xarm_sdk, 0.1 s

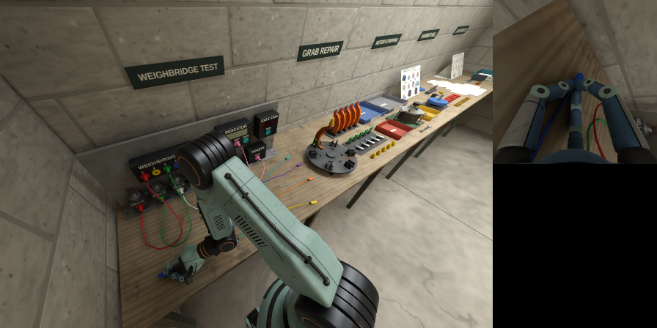R 327 321 865, 17 87 -47, 89 6 44, 5, tips 0 -10 147, 9 4 147, -9 8 147. Base. Camera 40 166 1567, 62 -38 -69, -52 -85 0
arm.set_servo_cartesian([327.1, 320.9, 865.4, 136.5, -49.9, 130.1])
arm.set_gripper_position(28)
arm.move_thumb(0.0, -9.6, 146.6)
arm.move_index(8.5, 4.2, 146.5)
arm.move_middle(-8.9, 8.0, 146.6)
base.move(0.0, 0.0, 0.0)

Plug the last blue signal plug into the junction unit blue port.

arm.set_servo_cartesian([327.3, 321.2, 869.5, 133.1, -51.3, 132.6])
arm.set_gripper_position(0)
arm.move_thumb(0.0, -7.1, 145.7)
arm.move_index(5.3, 2.9, 144.8)
arm.move_middle(-5.4, 3.2, 144.7)
